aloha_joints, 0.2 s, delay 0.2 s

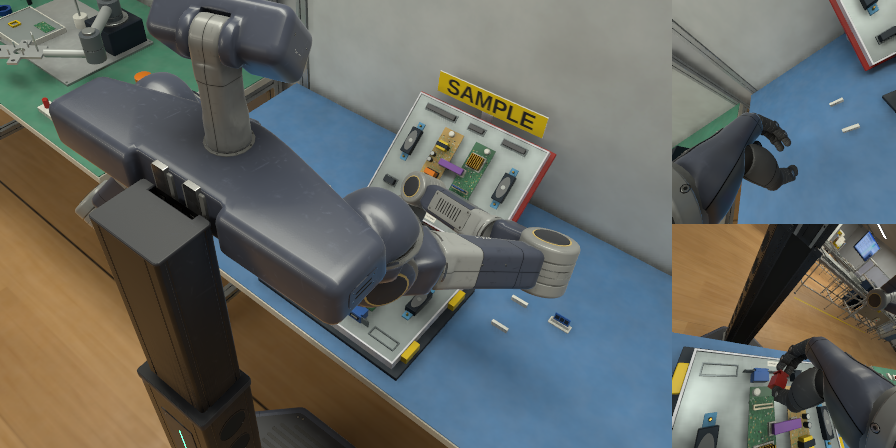R joints 32 72 -109 95 108 -72 -94, 299 -61 934, 0 0 -100, -87 50 0, 23, tips 15 30 124, 24 68 125, 7 67 125, -10 42 56, -22 42 51. L joints 105 40 -91 108 35 -67 11, 417 398 953, 0 0 -100, -98 -21 0, 30, tips 15 -25 125, 23 -69 125, 7 -69 126, -10 -40 66, -21 -39 59. Torso joints 688. Base. Camera -387 -515 1978, 54 43 -73, 63 -78 1
[1.828, 0.700, -1.592, 1.886, 0.608, -1.161, 0.184, 0.31, 0.015, -0.025, 0.125, 0.023, -0.069, 0.125, 0.007, -0.069, 0.126, -0.010, -0.040, 0.066, -0.021, -0.039, 0.059, 0.567, 1.254, -1.904, 1.651, 1.886, -1.259, -1.640, 0.24, 0.015, 0.030, 0.124, 0.024, 0.068, 0.125, 0.007, 0.067, 0.125, -0.010, 0.042, 0.056, -0.022, 0.042, 0.051, 0.688, 0.000, 0.000, 0.000]

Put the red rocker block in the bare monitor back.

[1.829, 0.699, -1.593, 1.886, 0.609, -1.160, 0.183, 0.31, 0.015, -0.025, 0.125, 0.023, -0.069, 0.125, 0.007, -0.069, 0.126, -0.010, -0.040, 0.066, -0.021, -0.039, 0.059, 0.344, 1.237, -1.861, 1.559, 1.885, -1.368, -1.762, 0.08, 0.016, 0.045, 0.120, 0.023, 0.060, 0.123, 0.006, 0.058, 0.122, -0.010, 0.042, 0.057, -0.021, 0.041, 0.051, 0.688, 0.000, 0.000, 0.000]
